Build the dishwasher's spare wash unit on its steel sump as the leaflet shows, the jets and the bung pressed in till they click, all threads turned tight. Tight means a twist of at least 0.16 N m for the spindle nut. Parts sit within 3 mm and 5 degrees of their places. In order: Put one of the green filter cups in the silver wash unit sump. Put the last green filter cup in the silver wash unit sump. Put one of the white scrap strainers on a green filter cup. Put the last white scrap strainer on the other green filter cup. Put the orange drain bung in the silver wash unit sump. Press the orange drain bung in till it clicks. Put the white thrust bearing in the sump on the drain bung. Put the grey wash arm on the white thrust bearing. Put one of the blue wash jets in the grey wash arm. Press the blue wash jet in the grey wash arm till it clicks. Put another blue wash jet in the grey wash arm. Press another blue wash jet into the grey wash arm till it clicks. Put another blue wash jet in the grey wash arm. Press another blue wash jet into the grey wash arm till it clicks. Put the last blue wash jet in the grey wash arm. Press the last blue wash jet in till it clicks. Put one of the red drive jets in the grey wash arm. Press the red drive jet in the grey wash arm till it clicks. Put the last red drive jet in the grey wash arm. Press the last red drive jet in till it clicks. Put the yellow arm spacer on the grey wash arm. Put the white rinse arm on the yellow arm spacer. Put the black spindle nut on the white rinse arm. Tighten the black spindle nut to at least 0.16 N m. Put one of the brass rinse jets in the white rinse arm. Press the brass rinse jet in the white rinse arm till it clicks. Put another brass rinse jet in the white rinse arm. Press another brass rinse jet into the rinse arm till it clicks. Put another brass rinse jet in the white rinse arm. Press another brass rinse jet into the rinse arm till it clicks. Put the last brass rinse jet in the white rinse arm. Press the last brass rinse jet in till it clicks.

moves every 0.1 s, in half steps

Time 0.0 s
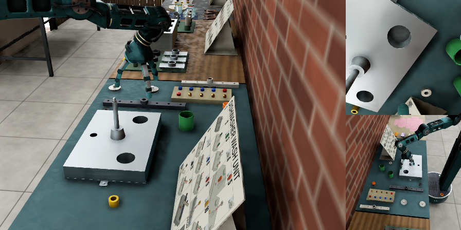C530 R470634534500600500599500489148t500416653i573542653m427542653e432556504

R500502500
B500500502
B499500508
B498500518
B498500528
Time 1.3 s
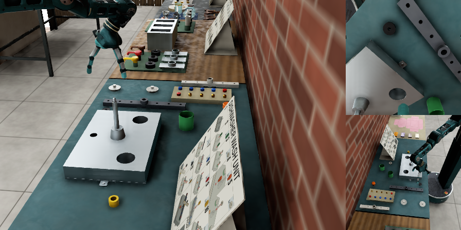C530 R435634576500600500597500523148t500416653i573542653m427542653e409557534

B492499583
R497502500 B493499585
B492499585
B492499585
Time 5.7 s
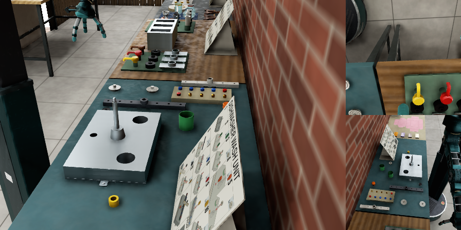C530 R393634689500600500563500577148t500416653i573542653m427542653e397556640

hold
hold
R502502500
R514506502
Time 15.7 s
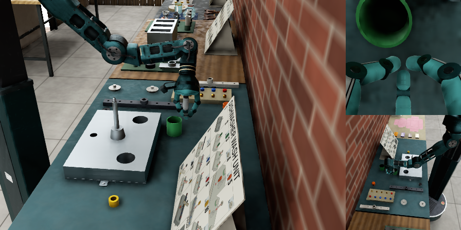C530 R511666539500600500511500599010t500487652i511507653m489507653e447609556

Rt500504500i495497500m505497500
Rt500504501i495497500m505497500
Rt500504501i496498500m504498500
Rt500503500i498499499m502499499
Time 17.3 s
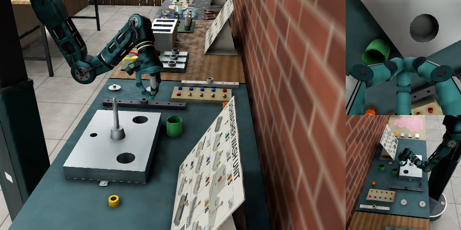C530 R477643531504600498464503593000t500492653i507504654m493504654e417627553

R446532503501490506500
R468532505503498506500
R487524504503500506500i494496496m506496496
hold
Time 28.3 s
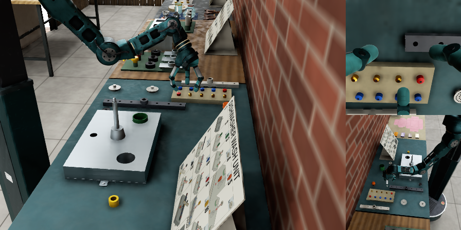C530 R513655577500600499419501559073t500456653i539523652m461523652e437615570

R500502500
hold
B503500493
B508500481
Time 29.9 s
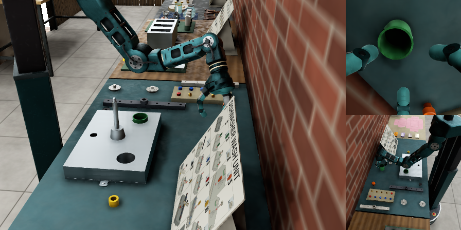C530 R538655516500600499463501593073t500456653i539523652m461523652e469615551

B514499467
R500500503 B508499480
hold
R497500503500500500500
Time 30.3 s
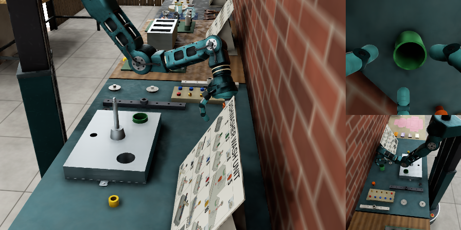C530 R538655510500600499468501595073t500456653i539523652m461523652e472615547

hold
hold
hold
R499516507 B500500500
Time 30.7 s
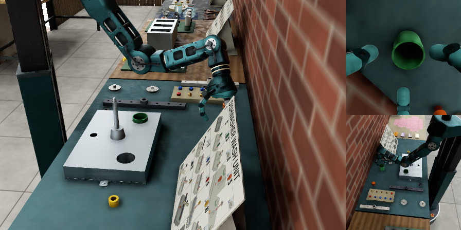C530 R538655511500600499468501595073t500456653i539523652m461523652e472615548

R494532514
R494544514
R497548506
R500542500
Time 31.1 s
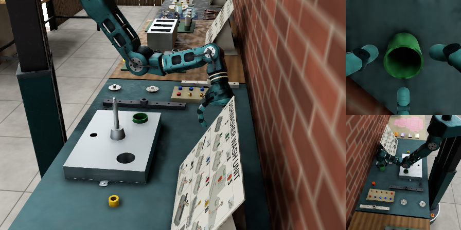C530 R537664513500600500468500595073t500456653i539523652m461523652e470617549

R500530500
R500514500
hold
hold
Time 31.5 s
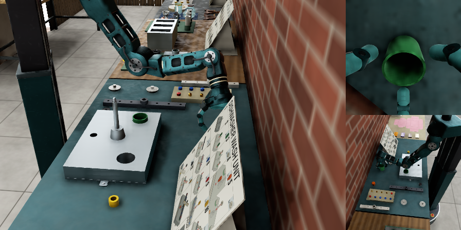C530 R537666513500600500468500595073t500456653i539523652m461523652e469618549

hold
hold
Rt500505500i496498500m504498500
hold
Rt500505500i496498500m504498500
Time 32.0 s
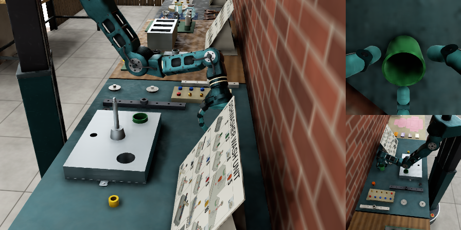C530 R537666513500600500468500595066t500460653i536521652m464521652e469618549

Rt500505500i496498500m504498500
Rt500505500i496498500m504498500
Rt500505500i496498500m504498500
Rt500505500i496498500m504498500
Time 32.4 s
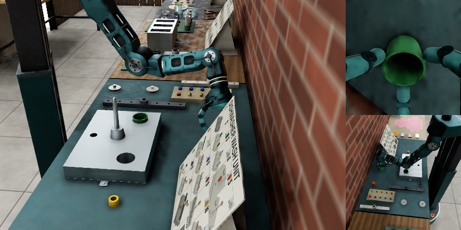C530 R537666513500600500468500595056t500466653i532518652m468519652e469618549

Rt500505500i496498500m504498500
Rt500505500i496498500m504498500
Rt500503499i497498499m503498499
Rt500507497i491495497m509495497
Rt500512495i485491494m516491494
R500496500t500514495i483490494m517490494
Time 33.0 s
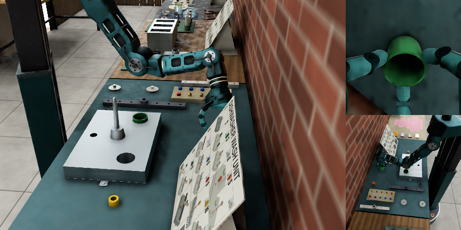C530 R537666513500600500468500595050t500469652i530517652m470517652e469618549

R500486500
R500482500
R500490500
R500498500501500501500
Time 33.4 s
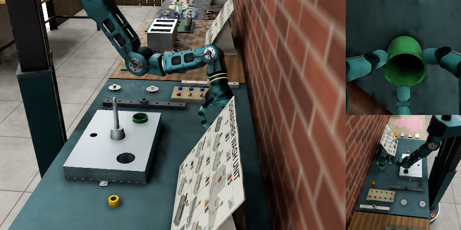C530 R537663513500600500468501595050t500469652i530517652m470517652e470617549

hold
R500502500
R499498501
R499488501e499486501
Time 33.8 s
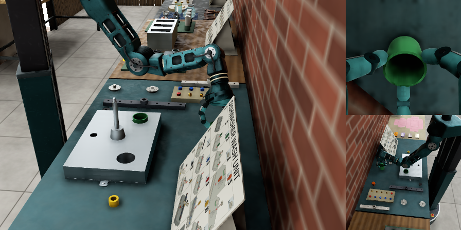C530 R537663513500600500468500595050t500469652i530517652m470517652e470617549

R500472500e499468501
R500456500e500456500
R500446500e500456500
R500450500e500458500
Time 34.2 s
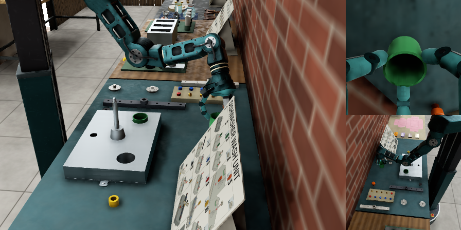C530 R537654513500600500468500595050t500469652i530517652m470517652e470609549

R500460500e500458500
R500460500e500458500
R500462500e500458500
R500462500e500458500
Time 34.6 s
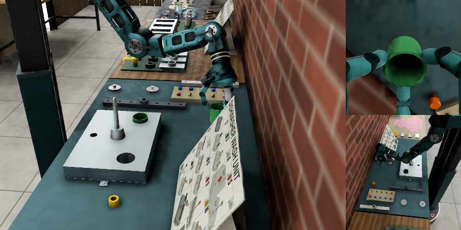C530 R537644513500600500468500595050t500469652i530517652m470517652e470601549

R500464500e497458500
R500472500e496460501
R500488500e496476501
hold
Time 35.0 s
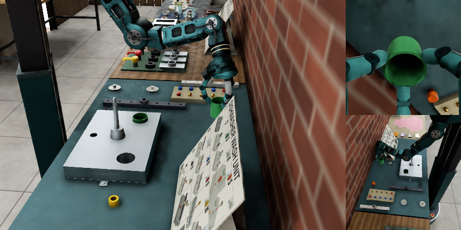C530 R537639513500600500468500595050t500469652i530517652m470517652e470593549

hold
R500500500
hold
R499498499
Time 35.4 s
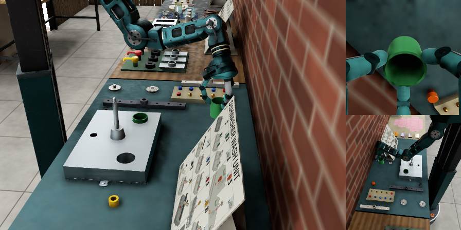C530 R537639513500600500468500595050t500469652i530517652m470517652e470593549

R490492487
R479484473500502500500
R462478456503504500500
R447474443503506500500
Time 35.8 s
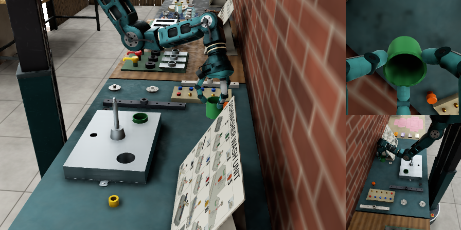C530 R532635506500600501470499595050t500469652i530517652m470517652e468594547

R431476433503506500500
R418482429501506501500
R409490427501506501500
R399498429501506501500
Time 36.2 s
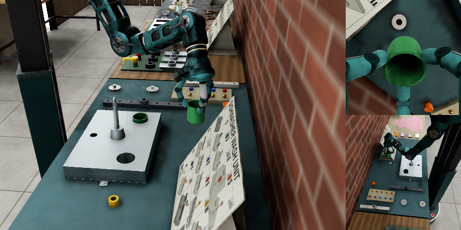C530 R514632491500600503474497597050t500469652i530517652m470517652e460597541

R392506433501506501500
R387512437500506500500
R383520444499506501500
R380528453499506501500
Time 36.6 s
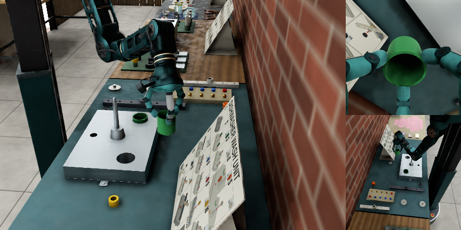C530 R490635479499600503478497598050t500469652i530517652m470517652e447601539

R381536462497508500500
R386544472497508500500
R401548482497506500500
R419546490497506500500t500512496i483491494m517492494
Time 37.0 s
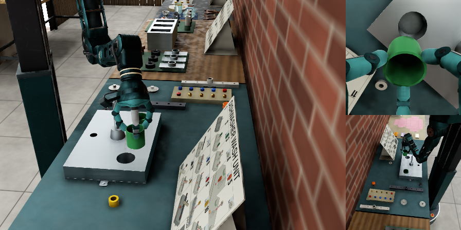C530 R468643473500600501483499599050t500469652i530517652m470517652e435605544

R443538497
R463530500497504500500
R480518500i483491494m517492494
Ri483491494m517492494
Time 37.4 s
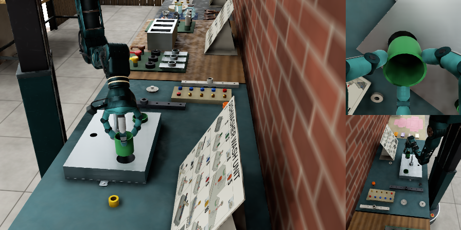C530 R461648473501600500485500599050t500469652i530517652m470517652e431607549

Ri483491494m517492494
Ri483491494m517492494
Ri483491494m517492494
R503514497i483491494m517492494
R504526496i483491494m517492494
R504528496i483491494m517492494
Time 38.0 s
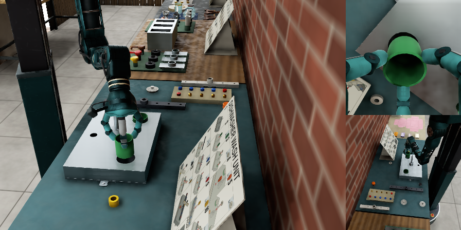C530 R461650473500600500485500599050t500469652i530517652m470517652e431607549

R501520499i483491494m517492494
R500516500i483491494m517492494
R499516501i483491494m517492494
Ri483491494m517492494
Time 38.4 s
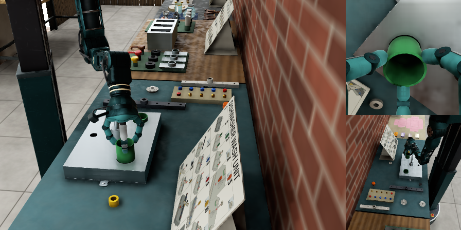C530 R462654473500600500485500599050t500469652i530517652m470517652e431607549

R500504500i483491494m517492494
Ri483491494m517492494
Ri483491494m517492494
R500502500i483491494m517492494
R500512500i483491494m517492494
R500526500i483491494m517492494
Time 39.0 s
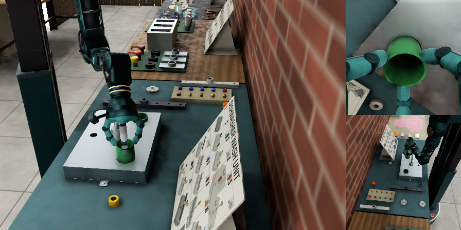C530 R462655472501600500485500599050t500469652i530517652m470517652e431607549

R501536501i483491494m517492494
R501540501i483491494m517492494
R500536500i483491494m517492494
R499528501i483491494m517492494
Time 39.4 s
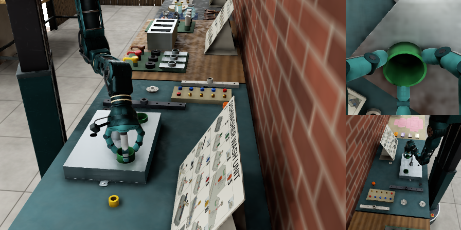C530 R462662473500600500485500599050t500469652i530517652m470517652e430607550

Ri483491494m517492494
R500506500i483491494m517492494
Ri483491494m517492494
Ri483491494m517492494
Ri483491494m517492494
Ri483491494m517492494
Rt500507498i490495497m510496497
Rt500501500i499499500m501500500
Rt500499500i501500500m499500500
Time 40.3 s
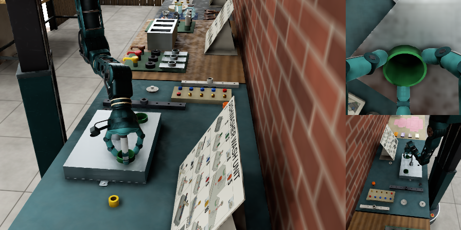C530 R462665473501600500485500599052t500468652i531518652m469518652e430607550

Rt500498500i501501500m499501500
Rt500498500i501501500m499501500
Rt500498500i502501500m498501500
Rt500491500i507504500m494504500
Rt500490500m493504500
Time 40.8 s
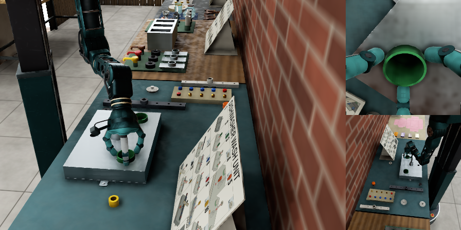C530 R462665473501600500485500599063t500461653i535520652m465520652e430607550

Rm495503500
Ri502501500
hold
hold
R500494500
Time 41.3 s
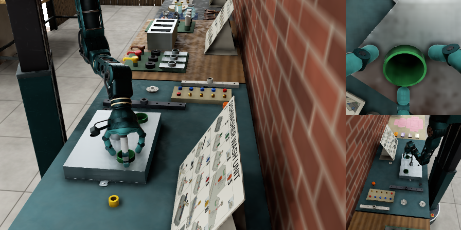C530 R462664473500600500485500599071t500456652i538522652m462522652e430607550

R500478500
R510466504500498500500
R527462516503496500500
R548466531504492501500
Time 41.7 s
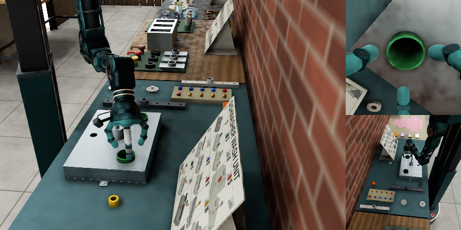C530 R464658474501600500484500599071t500456652i538522652m462522652e431607550

R563474547506490500500
R575482564507488501500
R583486578508488500500
R584490588508486500500
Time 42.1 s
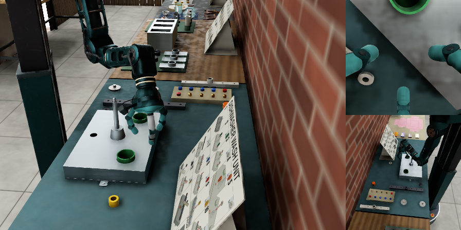C530 R481653489500600505475495597071t500456652i538522652m462522652e434607551

R579494597510486501500
R574498604508486503500
R567500608507486501500
R560500612507486501500
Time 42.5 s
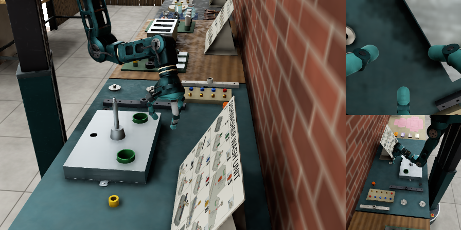C530 R496652511497599510465490593071t500456652i538522652m462522652e437607555

R552502615506486503500
R543502618506486503500
R535504620506486503500
R526506623503486503500
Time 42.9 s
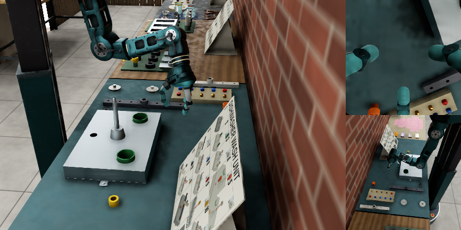C530 R504652532494599512457487589071t500456652i538522652m462522652e438607559

R518506626503486503500
R508508627503486503500
R499508627500486503500
R489510626499486501500
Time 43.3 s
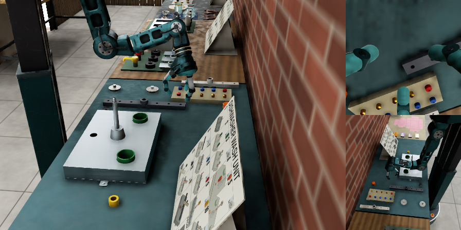C530 R506653562490599510448486584071t500456652i538522652m462522652e438607564

R479510624499486501500
R470510623499486499500
R461510620499486499500
R450512617497486497500
